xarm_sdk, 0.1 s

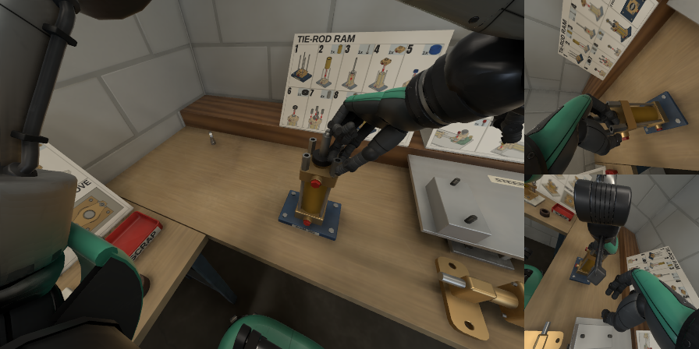R 442 -183 1121, 1 0 -100, 34 94 1, 26, tips 14 26 124, 24 67 125, 6 67 125, -10 40 66, -21 39 59. L 415 18 1047, -21 45 -87, -95 -31 7, 14, tips 15 -29 125, 24 -58 126, 7 -58 126, -10 -40 66, -21 -39 59. Base. Head 24 36. Camera 154 35 1255, 63 33 -71, 40 -91 -7
right.set_servo_cartesian([441.9, -183.5, 1120.8, 179.7, 0.8, 160.4])
right.set_gripper_position(228)
right.move_thumb(14.5, 26.5, 124.0)
right.move_index(23.7, 67.1, 125.2)
right.move_middle(6.2, 67.5, 124.9)
right.move_ring(-9.9, 40.2, 65.9)
right.move_little(-21.1, 38.7, 59.3)
left.set_servo_cartesian([415.0, 17.9, 1046.6, 175.3, 29.4, -74.4])
left.set_gripper_position(128)
left.move_thumb(15.3, -28.6, 124.6)
left.move_index(24.1, -57.8, 126.2)
left.move_middle(6.5, -58.2, 125.6)
left.move_ring(-9.9, -40.1, 65.8)
left.move_little(-21.1, -38.9, 59.2)
base.move(0.0, 0.0, 0.0)
head.move(24.1, 36.1)

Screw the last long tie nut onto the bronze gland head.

right.set_servo_cartesian([441.5, -183.0, 1120.9, 179.7, 0.8, 160.4])
right.move_thumb(14.6, 26.4, 124.0)
right.move_ring(-10.3, 39.5, 65.4)
right.move_little(-20.7, 38.6, 59.2)
left.set_servo_cartesian([413.1, 19.2, 1046.1, 175.4, 29.4, -93.4])
left.set_gripper_position(0)
left.move_thumb(16.8, -51.2, 117.5)
left.move_index(21.5, -49.3, 122.0)
left.move_middle(5.5, -46.9, 120.6)
left.move_ring(-9.9, -40.1, 63.3)
left.move_little(-20.6, -39.4, 56.7)
